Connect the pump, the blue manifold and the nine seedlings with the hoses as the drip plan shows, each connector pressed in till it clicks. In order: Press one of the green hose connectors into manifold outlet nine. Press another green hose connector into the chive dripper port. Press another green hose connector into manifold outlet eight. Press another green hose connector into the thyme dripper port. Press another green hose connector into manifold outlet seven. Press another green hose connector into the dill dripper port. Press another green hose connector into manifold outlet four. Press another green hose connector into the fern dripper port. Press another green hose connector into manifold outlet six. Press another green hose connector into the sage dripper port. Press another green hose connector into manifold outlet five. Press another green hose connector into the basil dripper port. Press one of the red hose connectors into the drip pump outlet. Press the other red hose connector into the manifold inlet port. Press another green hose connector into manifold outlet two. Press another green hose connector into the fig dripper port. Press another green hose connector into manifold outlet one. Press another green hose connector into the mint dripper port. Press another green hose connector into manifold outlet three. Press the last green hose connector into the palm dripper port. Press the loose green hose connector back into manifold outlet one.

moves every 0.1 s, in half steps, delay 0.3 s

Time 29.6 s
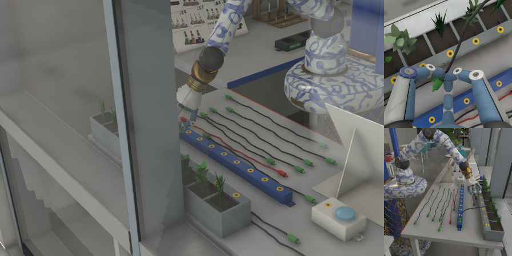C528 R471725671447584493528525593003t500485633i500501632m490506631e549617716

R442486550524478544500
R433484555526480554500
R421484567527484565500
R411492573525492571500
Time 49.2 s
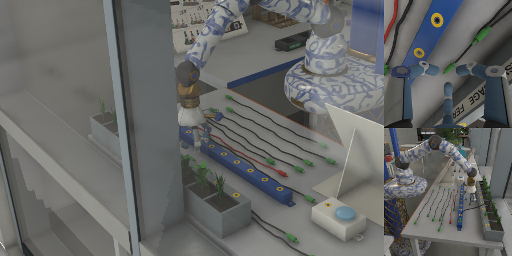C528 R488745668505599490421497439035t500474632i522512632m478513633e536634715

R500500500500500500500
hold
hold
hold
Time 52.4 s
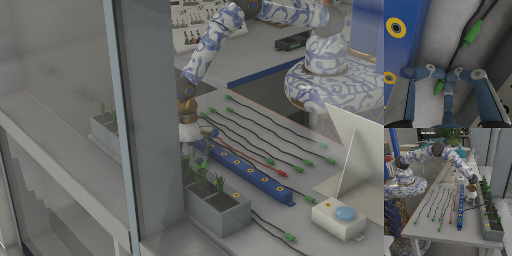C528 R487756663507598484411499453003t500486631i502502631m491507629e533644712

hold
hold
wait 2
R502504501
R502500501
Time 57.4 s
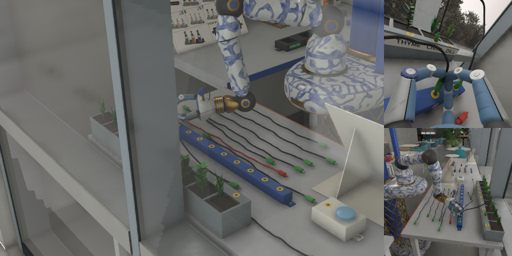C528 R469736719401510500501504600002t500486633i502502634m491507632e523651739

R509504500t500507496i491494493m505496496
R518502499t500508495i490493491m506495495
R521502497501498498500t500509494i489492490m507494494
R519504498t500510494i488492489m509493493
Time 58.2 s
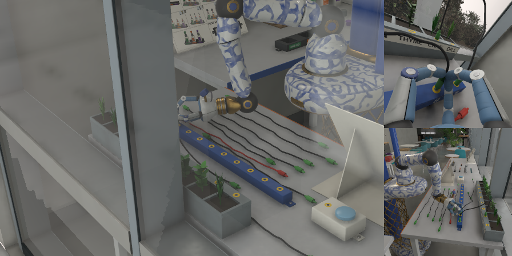C528 R471738719401510499500504600002t500486633i502502634m491507632e523653739

hold
R503504499505500498500
R501504498531496499500
R499504497561492497500
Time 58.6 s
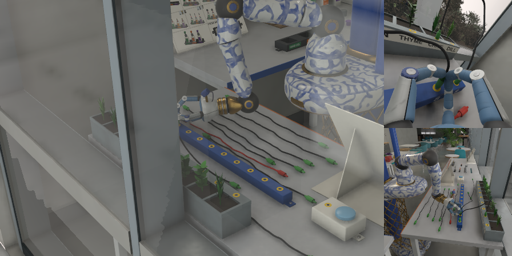C528 R472738719401510499500504600002t500487633i502502634m491507632e523653739

R498502495574492497500
R498502495572492496500
R499504497547496498500
R501504498521498498500m511493491
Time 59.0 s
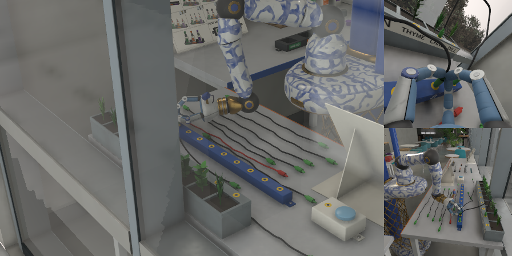C528 R472738719401511499497483599002t500487633i502502634m491506632e524651734

hold
hold
hold
hold
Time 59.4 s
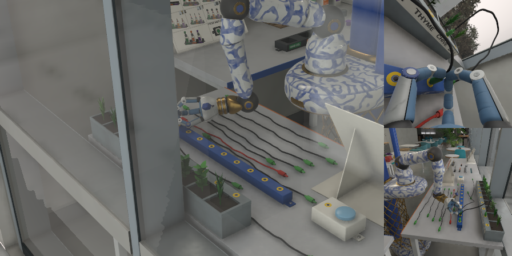C528 R472738718401512499493451587002t500487633i501503634m491506632e526649727

R503502503
R506504505t500516488i480487479m517489484
R505506504t500521482i475484468m523485475
R503512503t500520483i475484469m522486476
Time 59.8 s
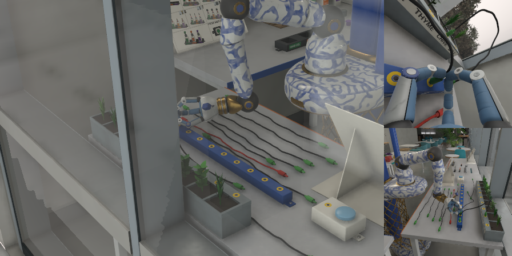C528 R472738718401513499493451587002t500487633i501503634m491506632e526649727

R499516502t500518486i478485475m520488481
R499520502t500515489i480487480m517490484
R500522500t500513491i483488484m514491488
R502522501t500510493i486489487m511492490
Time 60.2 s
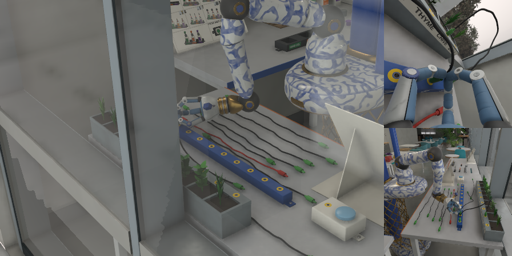C528 R473738719401512499493451587000t500488632i501502633m491505632e526650727

Rt500508495i489491491m508494494
Rt500505496i492493494m505496496
Rt500504497i494494495m503497497
Rm504497497
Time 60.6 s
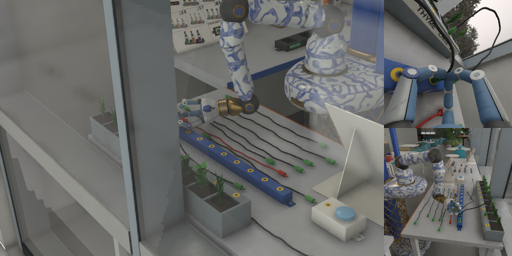C528 R473740718401512499494451587001t500488633i501503633m491506632e525652726

hold
hold
R501504503
R501496503i495494495m504498497
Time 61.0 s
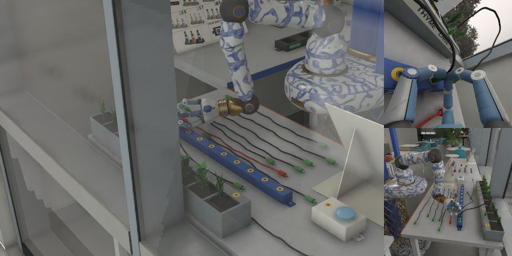C528 R473740718401512499494451587003t500488633i502505634m490506633e525652726

R501492503t500499498i504499497m500500498
R501490503t500491501i515506499m492505500
Rt500487500i521509498m488507500
Rt500487500i522509499
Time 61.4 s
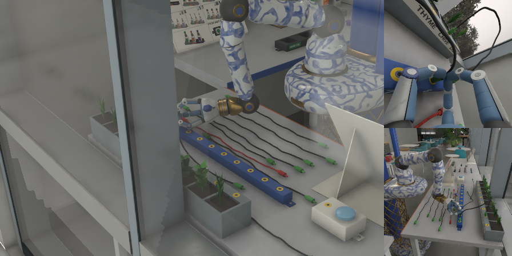C528 R473740718401513499493451587003t500488633i502505634m490506633e525651727

Rt500493499i512505500
Rt500499499i504502501
Ri499500501
hold
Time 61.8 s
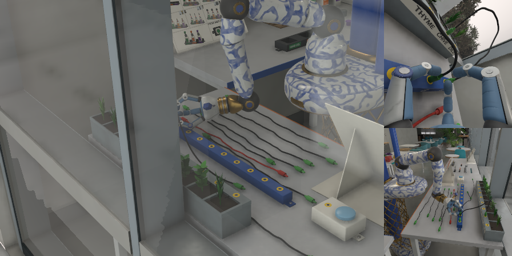C528 R473738719401513500493451587025t500477634i516510632m482510632e526649727

R503498499
R513494500
R527490499
R546490501
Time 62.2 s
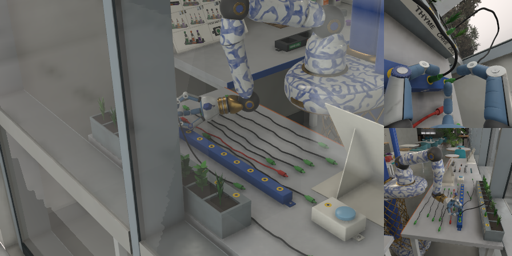C528 R473738719401513500493451587036t500474633i523513633m478513632e526649727

R562488500
R575486499
R576484493499500497500
R541476455485496484500
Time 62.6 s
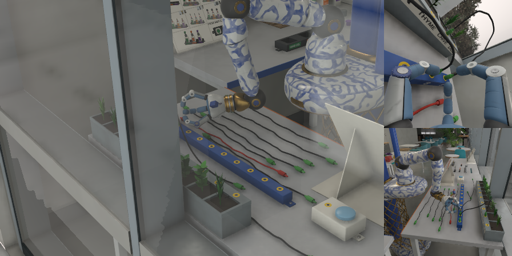C528 R480736719401513499493451587035t500474633i522513633m478513632e526648726

R501468412470494469500
R491472396461496451500
R503480402456498438500
R518486409455504431500
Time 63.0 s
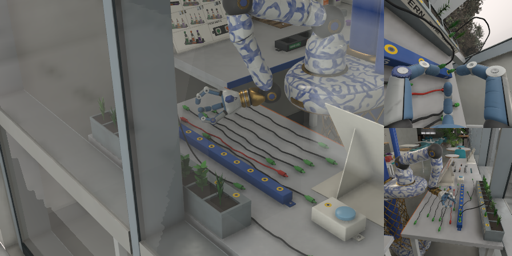C528 R491733715402518498489454588035t500474633i522513633m478513632e528645724

R527490413458512430500
R530492410466520427500
R529492408470524427500e544454500
R526488406478528433500e528476482
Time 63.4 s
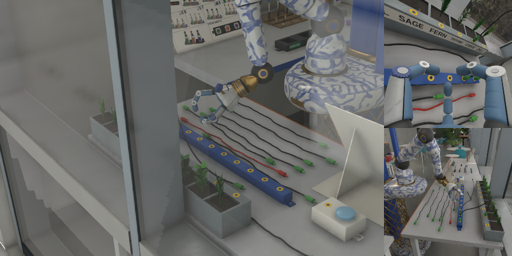C528 R493730692419556486480494598035t500474633i522513633m478513632e538622732

R520490410486528440500e495508487
R519492405493530444500e462542491
R519496401501538441500e437578480
R524498395510544436500
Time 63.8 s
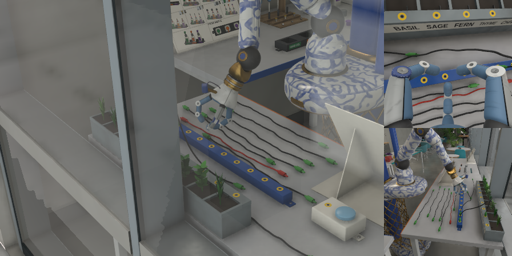C528 R499729674450585486502517598035t500474633i522513633m478513632e547612732

R526502391520548439500
R527506398524548447500
R526508411525544465500
R520510423522540481500
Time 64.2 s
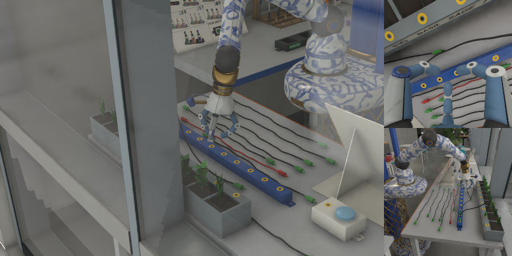C528 R505729654487599497535507593035t500474633i522513633m478513632e537626726

R518512427520536490500
R518540438514528493500
R518576451509518500500
R510582474505510504500
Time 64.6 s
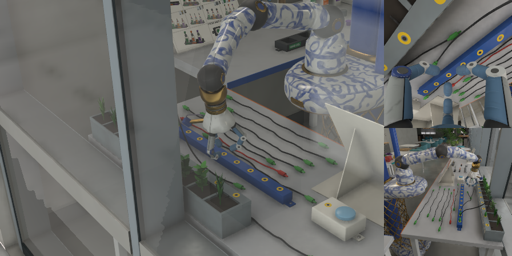C528 R510730638512599512558483580035t500474633i522513633m478513632e537649702

R501564489
R495546497
R496542500505500498500t500492502
R499540506t500487504
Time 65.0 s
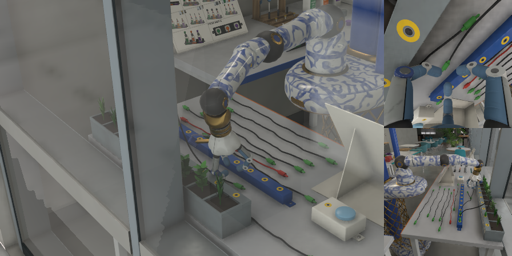C528 R515741628518597517568476569032t500479631i522513633m478513632e547669685

Rt500481506
Rt500474509
Rt500470509
Rt500466510
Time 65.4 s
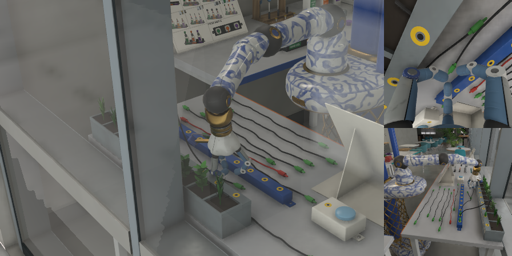C528 R512741625511599509571486569024t500492625i522513633m478513632e545666687

Rt500462510
Rt500461510
Rt500461510
Rt500461510
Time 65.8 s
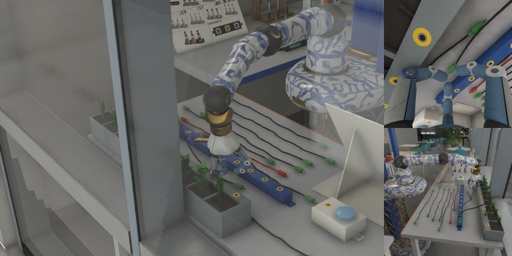C528 R512741625510599509571486569025t500490626i522513633m478513632e545666687

R490510493501500498500t500465511i497498500m503498500
Rt500464511
Rt500466510
R512536503t500485509
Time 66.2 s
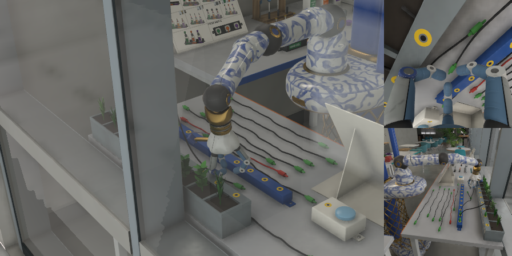C528 R511740625509599508572488569026t500488627i522513633m478513632e545665687

Rt500488510
Rt500491511
Rt500494510
Rt500496510
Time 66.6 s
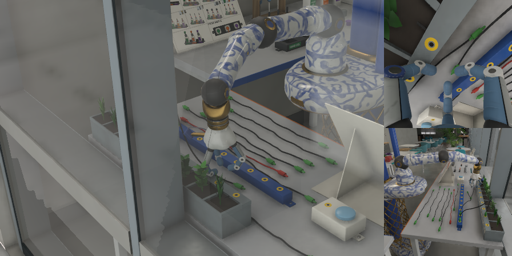C528 R508737624506600505573492568035t500469629i519511633m481511632e542660691

R512540503t500497510
Rt500497510
Rt500497510
R516550512t500499502i498499499m502499499
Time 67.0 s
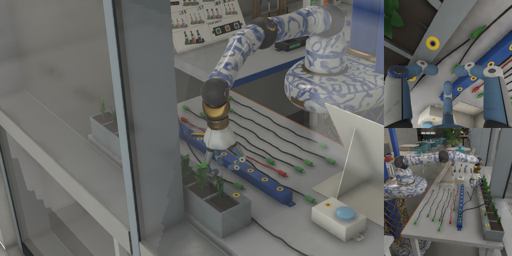C528 R509737624507600504573492568032t500472631i519511633m481511632e543660690

R530572529511500490500t500500501i501500500m500501500
R539588540512502488500i501500500
R495506496500500500500t500503502m499501501
Rt500511501
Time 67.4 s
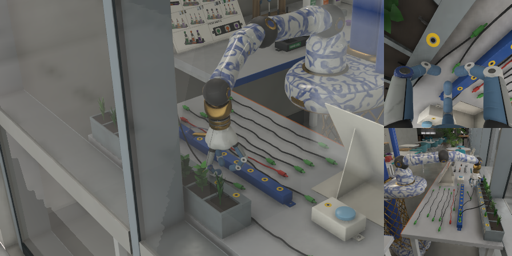C528 R510737623506600503573493568029t500475633i519511632m481511632e543659690

R488502488t500511499
Rt500503500
hold
R500506504506500496500t500498499i502502500m497501500
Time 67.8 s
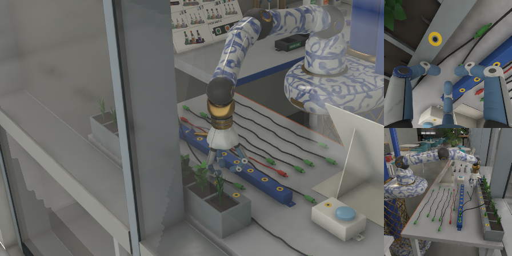C528 R510737622502600499573499568030t500476633i520511632m481512633e540654695

R509496513514498493500t500497499
R520490518520496490500t500497499
R518490513522496490500t500498500i501501500
R514494504519496491500
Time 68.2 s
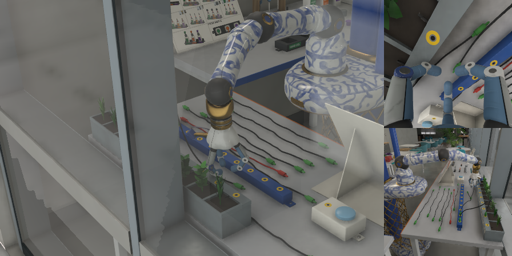C528 R511737623506600503573494568031t500476633i521512632m480512633e541656693

R506500501513496495500
hold
R498498504502500501500
hold
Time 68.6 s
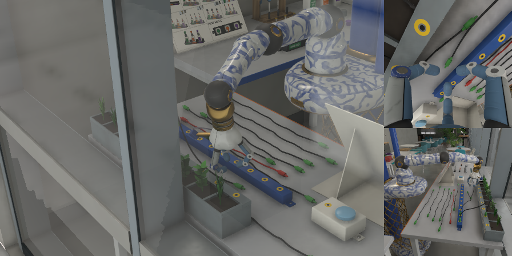C528 R514735625513598516570479569035t500474633i522513632m478513633e547663686

hold
hold
R509504519499502502500t500504500i498498500m503499500
R519510540498504504500t500502499i499499499m502499499
R520512551497504503500t500505498i495497497m506497497
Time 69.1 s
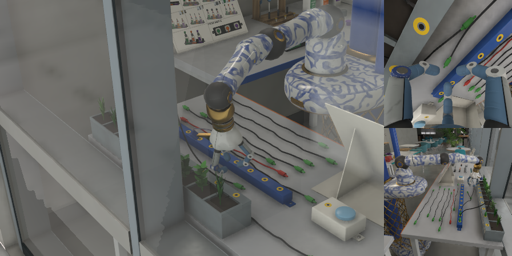C528 R514735626513598518569478569035t500474633i522513632m478513633e549666684

R514526533t500500499i499500500m501500500
R506540511t500503499i496498498m505497498
R502548501t500500501i500500502m500500501
R500548500t500501500i498498499m503498499
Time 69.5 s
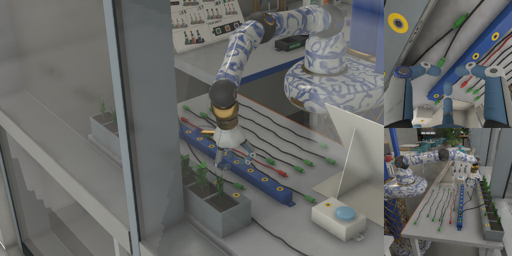C528 R517737632511598517571481568030t500477632i520512632m480512632e541654694

R500548500t500505498i493496497m507496496
R500546500t500501500i499499500m501499500
R500542500t500504499i496498498m504498498
R500534500t500499502i502501503m497502503
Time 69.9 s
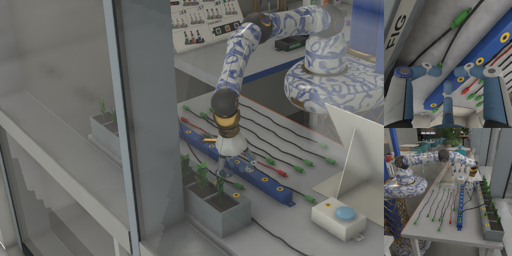C528 R518745633512598516571480568025t500479632i518511631m483510631e540658694

R500528500t500500501i499500501m500500501
R500520500t500501502i500500503m499500503
R500512500t500503501i497498501m503498501
R500512500t500503502i497498501m503498501
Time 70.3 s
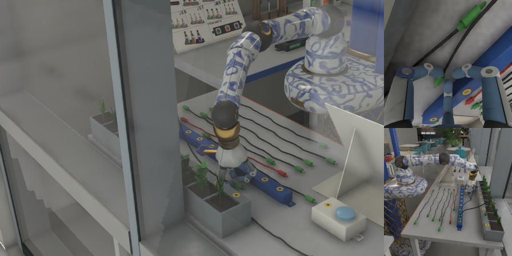C528 R518755633512598516571480567017t500482631i515508630m487508630e540664693

Rt500503502i496498500m501499500
Rt500497502i496498500m499500500
Ri496498500
Ri495497500
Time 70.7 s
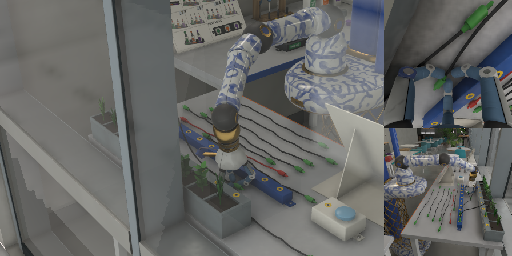C528 R517756633511598515571482568015t500485630i514508633m486508632e540665693

Ri495497500
Ri495497500
Ri495497500
Ri495497500
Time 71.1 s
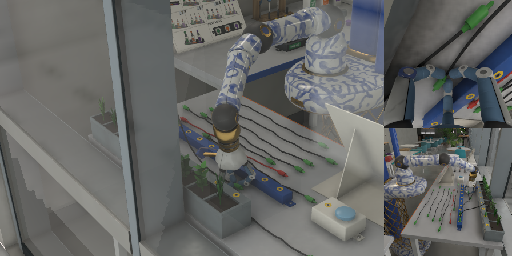C528 R517756633510598515571482568012t500485630i509505633m486508633e540665693

Ri495497500
Rt500499502i499499499m501499499
Rt500502500i495497495m506496496
Rt500506498i491495492m511494493
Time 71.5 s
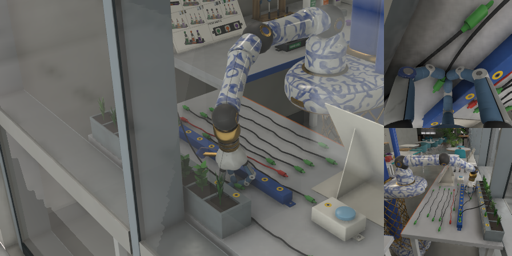C528 R517756633511598515571482568008t500485630i504503633m486508633e540665693

Rt500507497i489493489m512493491
Rt500507497m510495493
Rt500507497i488492490m509495494
R501510503
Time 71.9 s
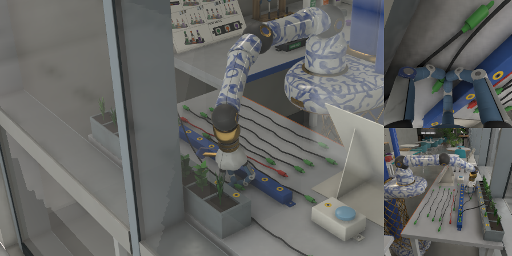C528 R517756632511598515571482568003t500486630i503502632m490506630e540665693

hold
R500510500
Rt500507497
hold
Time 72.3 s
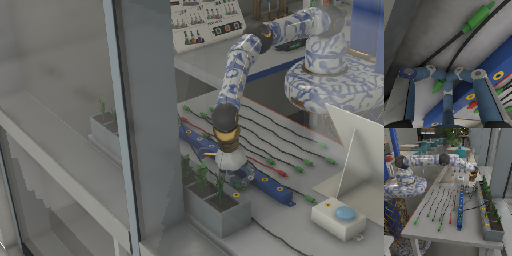C528 R517756632511598515571482568002t500487630i503502632m491505630e540665693

R500510500t500507497m509494493
hold
hold
Rt500507497i487491489
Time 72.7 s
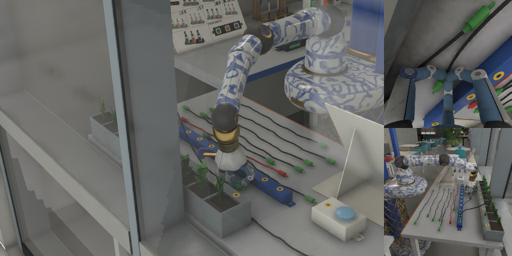C528 R517756632511598515571482568002t500487630i503503632m491506630e540665692

hold
hold
R502508501
R502504501
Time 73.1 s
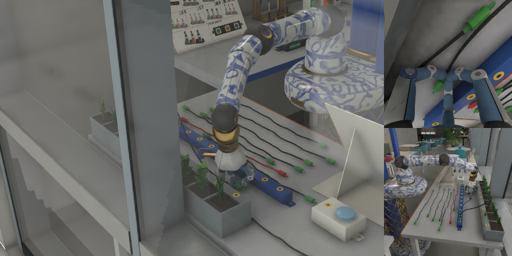C528 R517756632511598515571482568002t500488630i502503632m491506631e541666692

R502498501
R502492501
R499482502m510494492
R499472502t500505498i490493492m506496495
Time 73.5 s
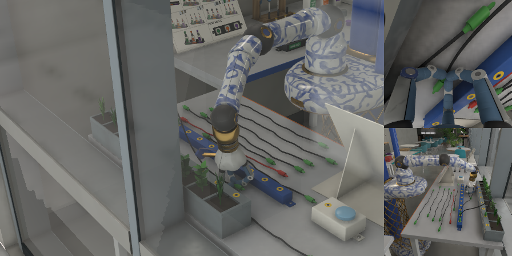C528 R517756632511598515571481568002t500488630i502503633m491506631e541666692

R499462502t500503499i493495495m503497498
R496450505
R479428517498492499500m504497497
R457412535496482498500
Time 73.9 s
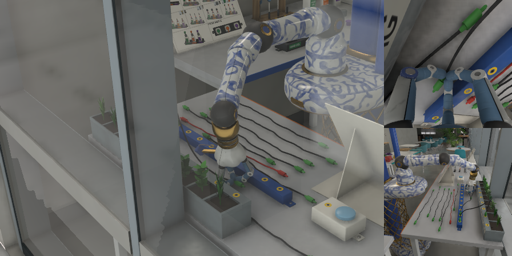C528 R517752632511598516571481568002t500487631i502503633m491506631e540664692

R428420559489468510500
R407440578481454527500t500503499i494495495m503498498
R398454587482450549500
R398460587486452564500i493495494m504498497
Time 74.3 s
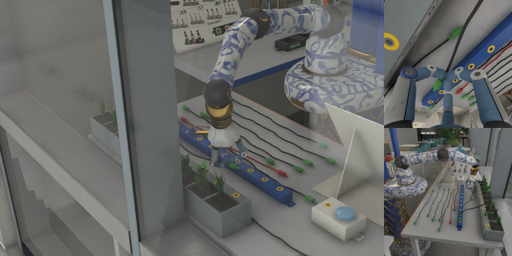C528 R513739636511598515567482572002t500487632i503503634m491506632e538654697

R401466586495454573500t500504498m505497497
R400468588506458578500t500505497i492494493m505497496
R402470584517464578500i491494492m506496496
R405472582526470578500t500504498i493495494m504497497
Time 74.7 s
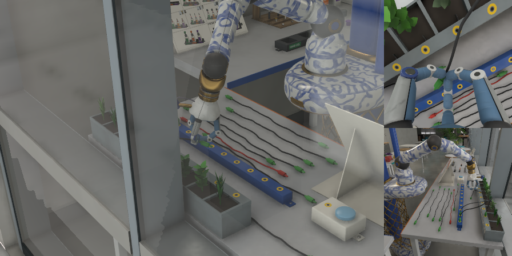C528 R491728652476597502541508591002t500487632i502503634m491506632e535633719

R405476577532480579500i494495495m503498498
R406480571530488582500
R404490566528498583500m504498497
R411500560521504578500i493495494m505497497
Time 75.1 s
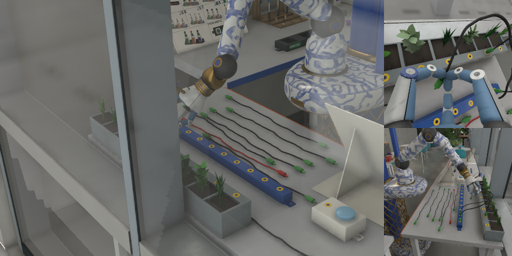C528 R469722670429571498508511599002t500487632i502502634m491505632e543620722

R435512545514506555500t500505497i492494493m506497496
R463520527508504530500t500506497m507497496
R483514512i491494492m507496495
Rt500507496i490493491m508496494
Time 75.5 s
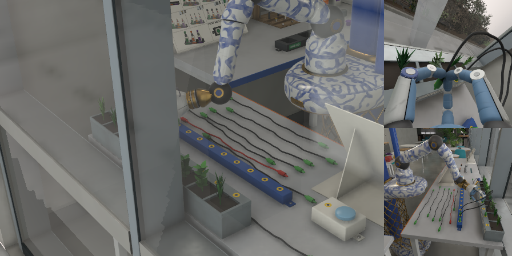C528 R449718685403524506504493600002t500487632i502502634m490505632e537633715

Rt500506497i492494493m506497496
Rt500504498i493495494m505498497
hold
hold
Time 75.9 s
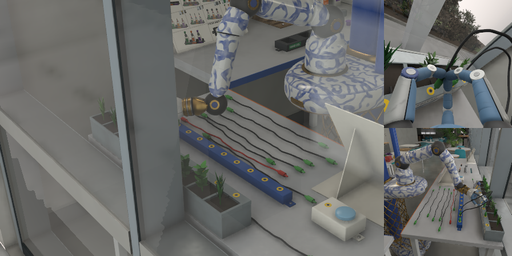C528 R444721689401511508507490599001t500487632i502502634m490505632e533642713

R503506495
R507512490
R503514493
R496514500
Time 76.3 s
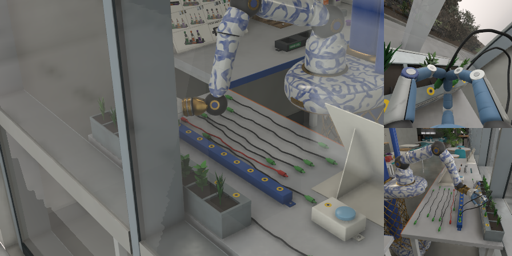C528 R444720689401511508507490599001t500487633i502502634m490505632e533642713

R490514507
R490512507t500505497
R493510506
R496512505i492494493m506497496
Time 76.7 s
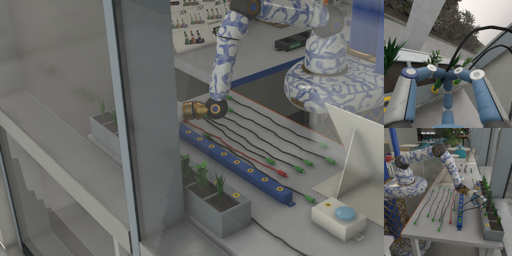C528 R444724688401511508507490599001t500487633i502502634m490505632e533645712

R501510503497500501500t500506496i491493492m507496495
R505508503494500499500t500507495i490493490m508495494
R511508501491500500500t500508495i488492489m509494493
R513508500491500500500t500509494i487491488m510494492
